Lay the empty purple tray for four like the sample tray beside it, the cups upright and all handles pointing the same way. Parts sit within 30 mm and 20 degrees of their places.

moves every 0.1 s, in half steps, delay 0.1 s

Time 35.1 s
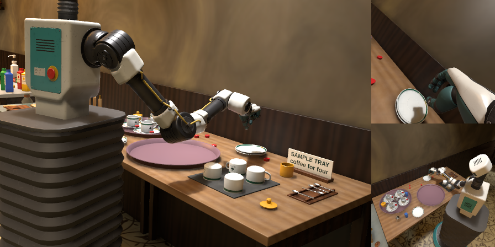C513 R574596678521587545537450578018t515531624i523563626m506563625r490540566l478539559e499578583

R502588494
R499580498
R496550499
hold
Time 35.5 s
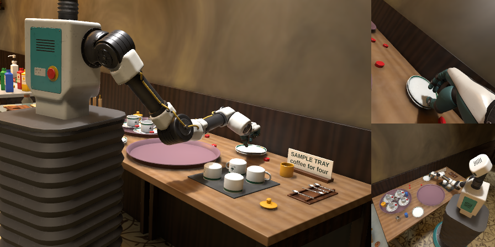C513 R575614677521587545537450578018t515531624i523563626m506563625r490540566l478539559e497580584

hold
hold
hold
R498518499
R498540499500498500500
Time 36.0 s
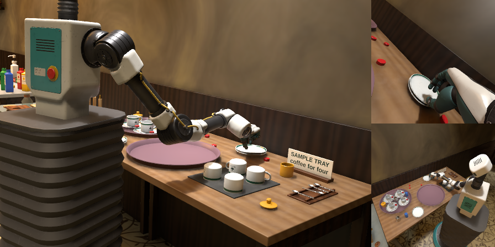C513 R575615677521586546537450578018t515531624i523563626m506563625r490540566l478539559e496580584

R498538499
R498520499t500505500i500494500m500495500
R496508499
R496502499t500505500i500493500m500494500
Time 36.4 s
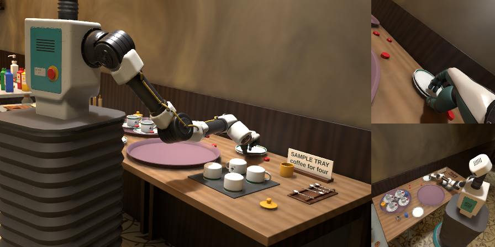C513 R575622677521586546536450579016t515531624i523562626m506562626r490540566l478539559e497579586

R496498499t500504500i500493500m500494500
R498498499t500504500i500493500m500495500
R498500499t500505500m500494500
R496500499t501503499i499496498m500498499
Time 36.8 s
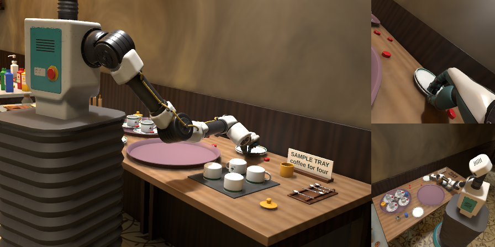C513 R575623677521586546536450579003t515537625i524554627m506554626r490540566l478539559e497579586

R496502499t501507497i499495498m500497498r500500499l501500499
Rt501510497i499495498m500495498r500501498l501500498
Rt501511497i499494498m500494498r500500497l500500498
R496500499t501512497i499493498r500500497l500500498
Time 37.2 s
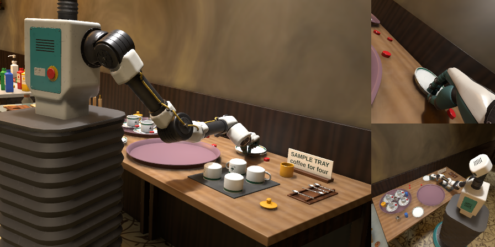C513 R575623677521586546536449578000t515538624i524552626m506553625r490540565l479539558e497579586

Rt501513496m499494497r500501498l500500498
Rt501514495i498492497m499493497r500501498
Rt501515495l500501499
Rt501516494i497492497m499493497l500501499
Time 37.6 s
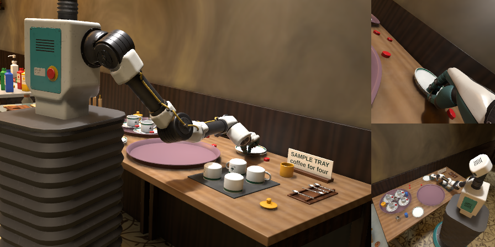C513 R575623677521586546536449578000t515538625i525551626m506552625r490541562l479540556e497579586

Rt501517493i497491496m499493496r500500499
R496500499t501519493m499492496l500500499
R498486501
R498468506t502521492i497490496m500491496r500501498
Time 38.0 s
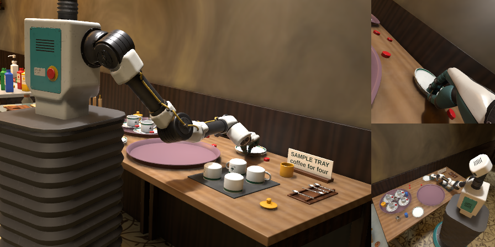C513 R575623677521586546536450579000t515539624i524551626m505551625r490541561l478540555e497579586

R501450511
R502442513t502522491i496489496m500491495l501501499
R506436521t502523490i496488495m499490494
R510428528t503524490i496487495m498489494r499500499l500500499
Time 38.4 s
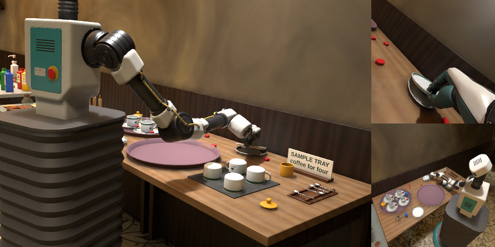C513 R577612680521587546536450579000t515540624i524551626m507552625r490542559l479541554e498578588

R509414526
R505402516t503525489i495486494m498487493l500500499
R495396503500498500500t504526488i495485493m499485491r500501499
R479402494500496500500
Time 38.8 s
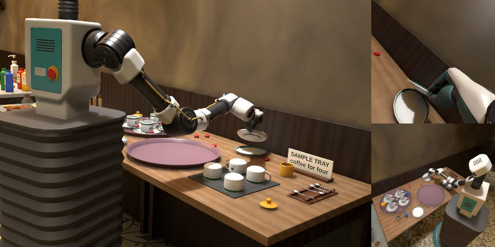C513 R578596684521587545536450579000t514540624i522552626m505553626r490542558l478541553e500575591

R448432478500490500500t505527487i499483493m499485491r500501499l500501499
R421464465500484500500t506528486i500483492
R402486458500480500500i500483492m496484490r500500499
R397494454500476500500
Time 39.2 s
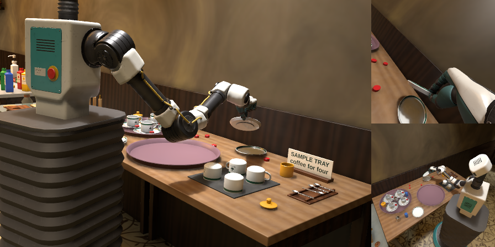C513 R564585678516587547528450582000t512541623i520551626m507552626r490543557l478542552e499579579

R395498453500476500500
R393498455500476500500
R391498454499476502500
R391498454501476502500
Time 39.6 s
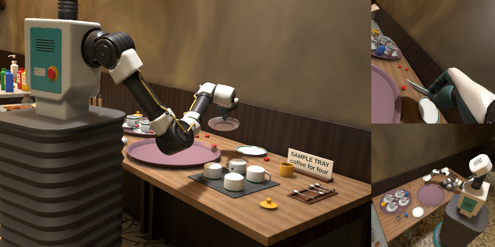C513 R545585670510587548515451586000t512541623i522551626m507553626r490543557l478542552e497582565

R393498455501476502500
R400498457500478500500t508528486i497484493m498482489r500501499l500500499
R435496474500484500500
R473498492
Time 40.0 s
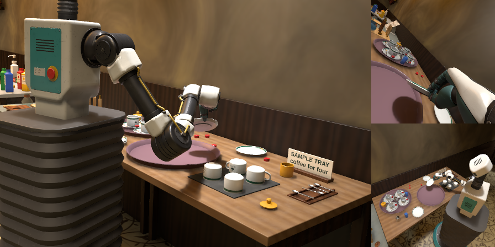C513 R524585660502587549502451587000t513541623i525550626m506553626r490543556l478542551e495581547

Rt509528486i494488495m498481488
hold
hold
R498496499t511528486i494486493l501500500
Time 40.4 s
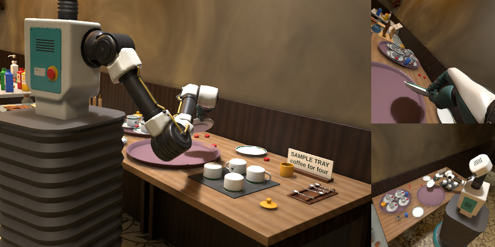C513 R522585660501587549501451587000t512541623i525550626m507553626r490543556l478542551e495580545

R499518498
R499558498502500501500
R499584498
R497584497502500501500
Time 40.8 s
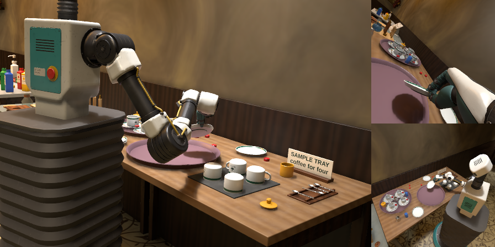C513 R523593659501587549501451587000t512541623i525549625m507553626r490543556l478542551e492582545

R497568495t512528486m497480487
R497552489
R497542482
R497540476
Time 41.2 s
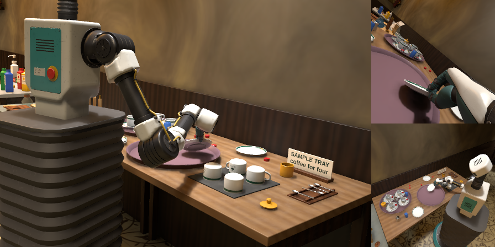C513 R522607658500587550501450587000t513541623i525549625m507553626r490543556l478542551e485585544

R497540474
R499542477
R499542483t512529486m497481487
R498540487
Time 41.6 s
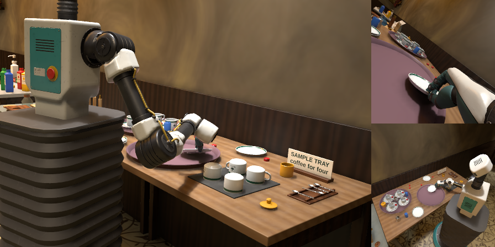C513 R522617653500586550501450586000t514541624i526549625m507552626r490543556l478542551e484584539

R498532491
R499524498
R498514501t512531484
hold
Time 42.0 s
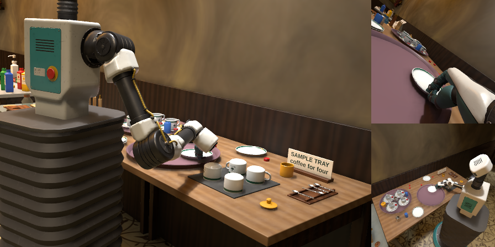C513 R522624651500586550501450586000t514539624i525549625m507551625r490543556l478542551e482585539

hold
Rm498483490
hold
hold
hold
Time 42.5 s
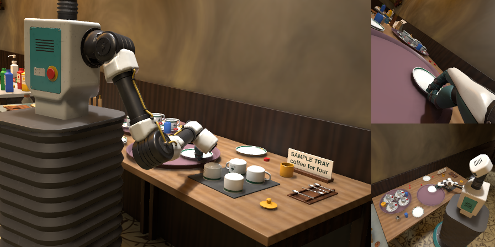C513 R522624651500586550501450586000t514539624i525549625m506551625r490543556l478542551e482585539

R500500500
hold
hold
R499498502t513532484i494486494m499484490
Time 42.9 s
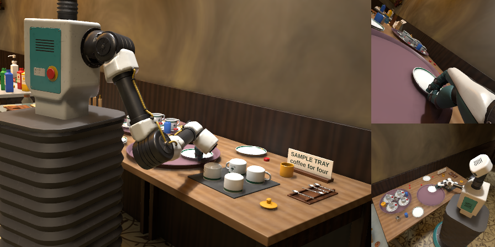C513 R522624651500586550501450586000t514539624i525549625m506551625r490543556l478542551e482585539

hold
hold
R503498503
R507498504
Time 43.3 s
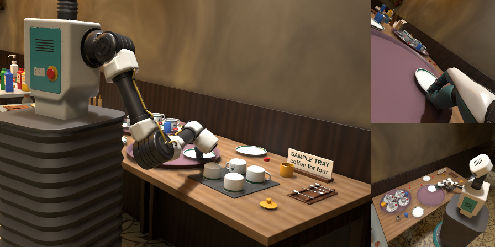C513 R523624651500586550501450586000t519539625i522550626m505549623r490543556l478542551e482585539

R509498505t507532483i497484493m499488493
R509498505
R505498504500502500500t504532484
hold
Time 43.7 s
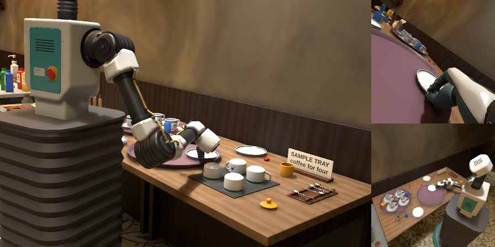C513 R525624652501586550501450586000t521539624i523550626m507548623r490543556l478542551e483585540

hold
Rt502525489i498488495m498491495
R498496501t500509497i499496498m499497498
R498494501t500499500i500501500m500501500
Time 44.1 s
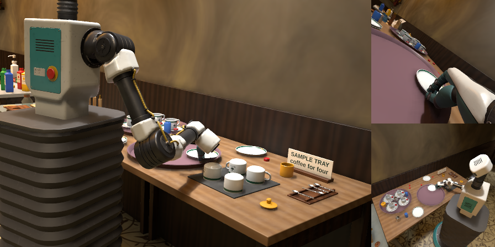C513 R525624652501586550502450586000t521538625i524550626m508548623r490543556l478542551e483585540

R498492501t500497500i499503501m500503500
R499492502t501496500i499506501m500505500
R498490501t498490499i499513500m500513500r500498503l500498504
R498474501t495490499i499506498m500512501r500499503l500499503
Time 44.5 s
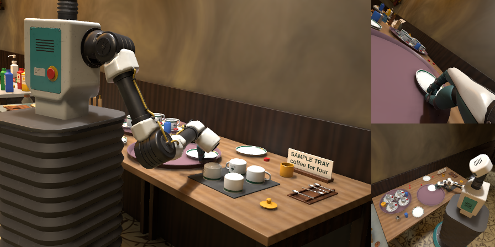C513 R525623652501586550502450586005t521534625i523555627m508553623r490543556l478542551e483585540

R498454501t495493499i501507499m499508502r500498506l501498505
R498426501t497501500i501503499r500499503l500500503
R499408502l500500503
R512412508500502500500t499504500r500500502l500500502
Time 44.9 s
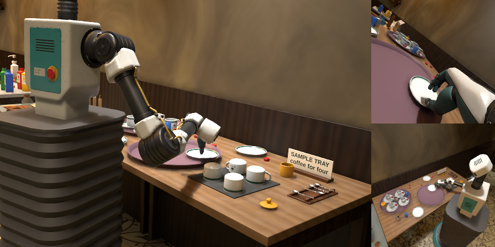C513 R525609652501586550502450586020t516528624i523563625m507563625r490541561l478540557e489580536

R528426517500504500500
R552452528500506500500r500500502l501500501
R572474537500510500500i501500500r500500502l501500501
R586492541500512500500r500500502
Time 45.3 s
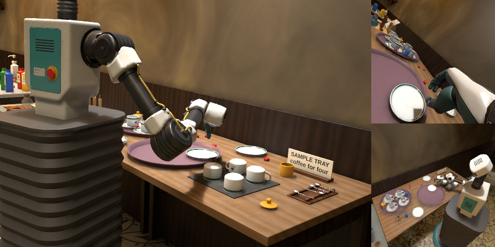C513 R533599656502587550505450586018t515530624i523563625m507563625r490541563l478540558e495577539

R591496544500512500500
R593496545500512500500r500499501l500499501
R591496544500514500500r500499501
R592496542499514498500
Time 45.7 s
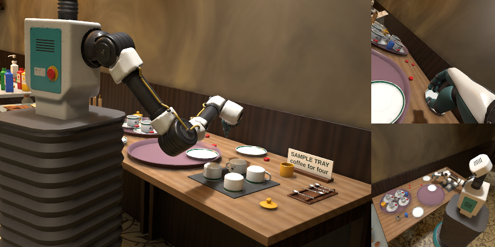C513 R553599665506587550513450586018t515530624i524563625m507563625r490540565l479539559e499579555

R590498542499512498500
R585504538499512498500
R571514534501512498500
R549532523501508498500
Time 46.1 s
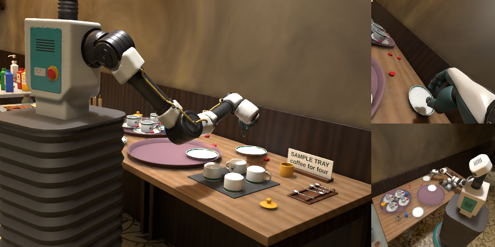C513 R572600674510587548520451585018t515530624i524563625m507563625r490540566l479539560e504576575

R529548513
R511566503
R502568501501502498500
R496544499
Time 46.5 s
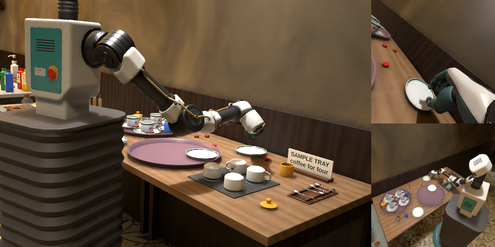C513 R578612677512587548522450584018t515530624i524563625m507563625r490540566l479539560e505572585

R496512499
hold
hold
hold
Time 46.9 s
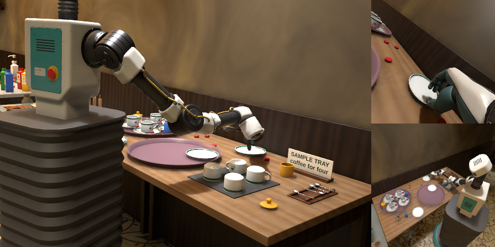C513 R578616677512587549522450584018t515530624i524563625m507563625r490540566l479539560e505572586

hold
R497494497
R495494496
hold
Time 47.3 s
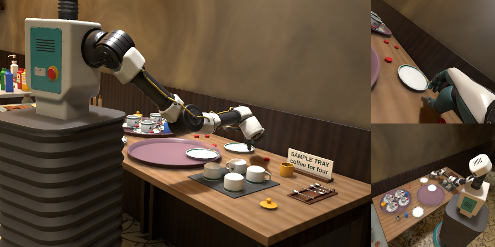C513 R578616676513587548522450584018t515530624i524563625m507563625r490540566l479539560e505572586

hold
hold
R472494523
R449496545
R438500552500502500500
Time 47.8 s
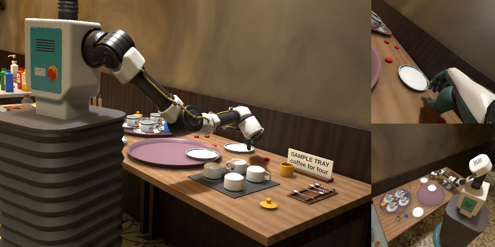C513 R576615678512587548522450584018t515530624i524563625m507563625r490540566l479539560e504573586

R446502546
R467502527
R487498509
hold
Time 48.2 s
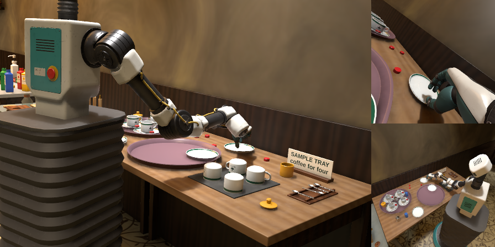C513 R566617687513587548523450584018t515530624i524563625m507563625r490540566l479539560e497577591

hold
R499520498
R497540497499498498500
R496540499
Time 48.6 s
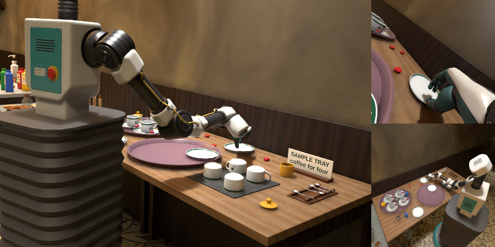C513 R566618687513587548523450584018t515530624i524563625m507563625r490540566l479539560e497577591

R498522499t500504500i500495500m500495500
R498508499
R496502499t500504500i500495500m500495500
R496502499t500503501i500495500m500495500
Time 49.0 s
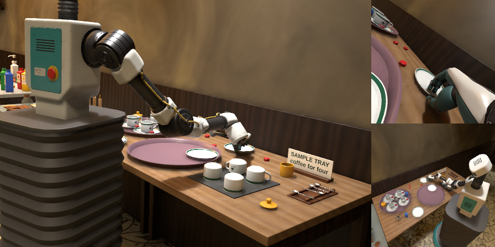C513 R566625687513587548522450584011t515534624i524559625m507559625r490540566l479539560e497576593

R496502499i500495500m500495500
R496502499t500502501i500495500m500495500
R496502499t500504500i499495500m500497500
Rt500504500i499500500m499500500
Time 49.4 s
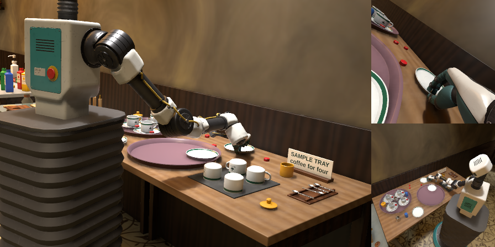C513 R566625687513587548522450584001t515539624i524554626m507554626r490540566l479539560e497576593

R496502499t501510496i498494497m499494497r500500499l500500499
Rt502520491i497489495m499488494r500500497l501500497
Rt504528485i496484492m499483490
R496502499i497485493m498484491r500500497l501501497
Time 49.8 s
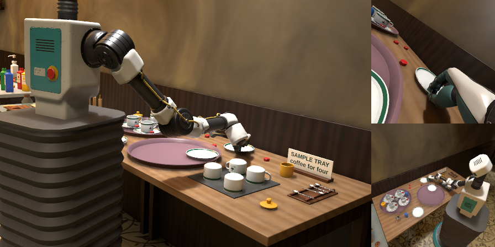C513 R566625687513587548521450584000t515541624i523553625m507554625r490540565l479539558e497576593

Rt504528486r500500497l501501497
Rm499486493
R494502498499500502500i494488494r500500497l500500498
R494502498
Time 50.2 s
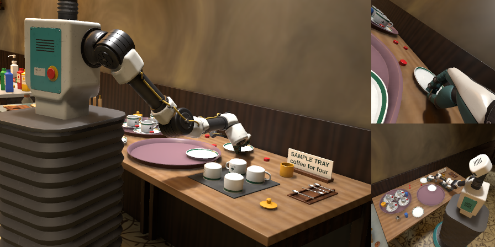C513 R567625687513586548522450584000t516540624i527550624m509552624r490540561l479540555e497576594

Rt502529485i494489495r500501497l500500498
R496498499
R496484501
R497468503r499501499l500501499
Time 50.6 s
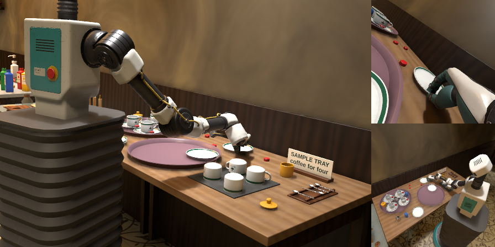C513 R566625687513586549522450584000t516541624i524551625m509552625r491541558l479540553e497576594

R497452510
R498446512
R502440521t503528486i496487494m496485491r500501499l500501499
R506432529
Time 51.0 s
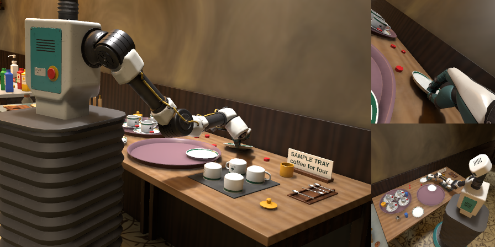C513 R566618689513587548522450584000t516542623i524551625m509553625r490541557l478541552e497576593

R504420528
R502408521
R500394508
R498394493
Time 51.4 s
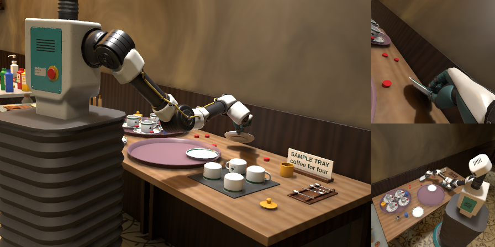C513 R568603694513587548522450584000t516542623i525552625m505553626r490542556l478542551e498573597

R496418465501494498500
R493444439500490500500
R491474412500486500500
R488488394502482501500
